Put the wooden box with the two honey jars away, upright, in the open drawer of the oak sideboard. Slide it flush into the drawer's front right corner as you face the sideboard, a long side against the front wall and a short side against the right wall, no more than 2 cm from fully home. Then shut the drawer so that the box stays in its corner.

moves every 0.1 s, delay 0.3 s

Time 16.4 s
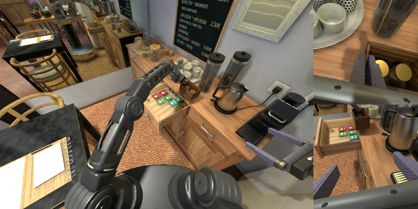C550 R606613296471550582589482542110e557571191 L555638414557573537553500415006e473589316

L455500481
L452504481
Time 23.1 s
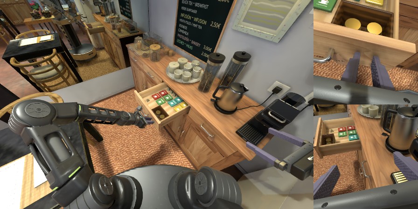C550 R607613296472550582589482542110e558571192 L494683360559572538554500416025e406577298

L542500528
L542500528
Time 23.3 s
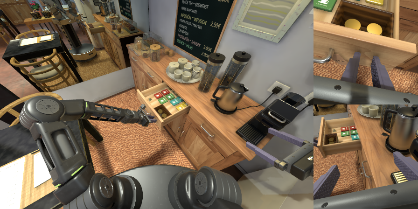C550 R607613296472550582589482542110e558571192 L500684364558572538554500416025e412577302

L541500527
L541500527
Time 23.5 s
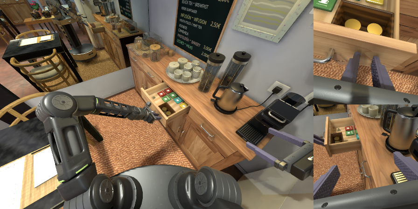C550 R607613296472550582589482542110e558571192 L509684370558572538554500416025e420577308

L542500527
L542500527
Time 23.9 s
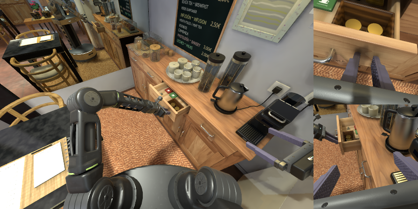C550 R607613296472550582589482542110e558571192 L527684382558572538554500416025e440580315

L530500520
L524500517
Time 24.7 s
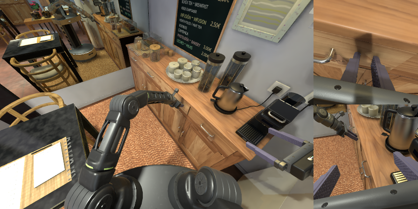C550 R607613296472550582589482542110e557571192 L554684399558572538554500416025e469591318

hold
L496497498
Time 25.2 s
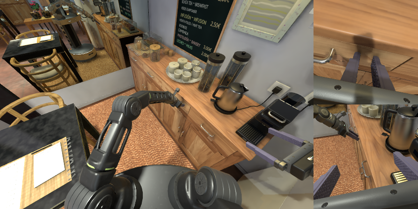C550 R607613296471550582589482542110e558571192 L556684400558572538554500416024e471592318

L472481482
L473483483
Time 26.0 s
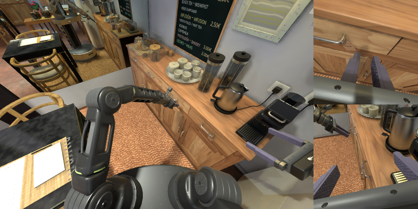C550 R607613296471550582589482542110e558571192 L540672390558572539554501416024e455576313

hold
hold
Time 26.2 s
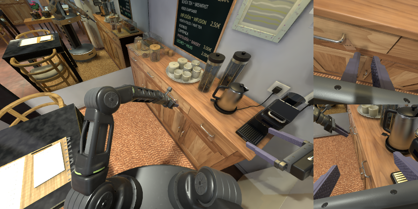C550 R607613296471550582589482542110e558571192 L540672390558572538554501416024e454575313

L499501500
L499501501
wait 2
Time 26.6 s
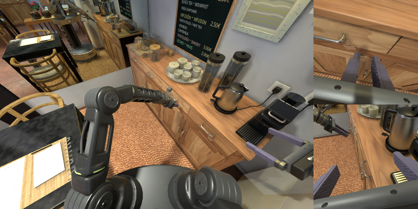C550 R607613296471550582589482542110e558571192 L540672390558572538554501416024e454575313

hold
hold
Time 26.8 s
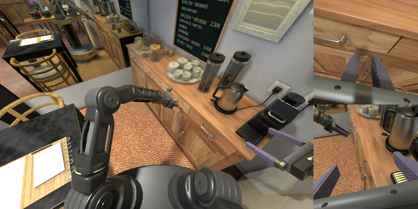C550 R607613296471550582589482542110e558571192 L540672390558572538554501416024e455575313

hold
hold
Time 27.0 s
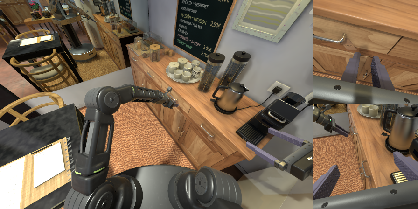C550 R607613296471550582589482542110e558571192 L540672390558572538554501416024e455575313

hold
hold
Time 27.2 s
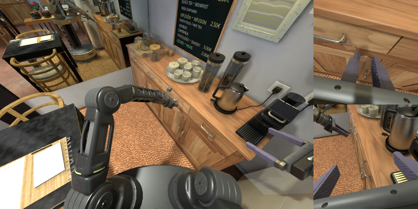C550 R607613296471550582589482542110e558571192 L540672390558572538554501416024e455575313

hold
hold
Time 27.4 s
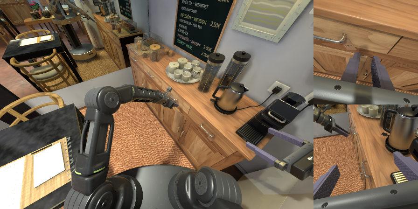C550 R607613296471550582589482542110e558571192 L540672390558572538554501416024e455575313

hold
hold
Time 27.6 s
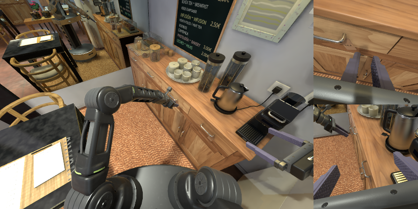C550 R607613296471550582589482542110e558571192 L540672390558572538554501416024e455575313

done
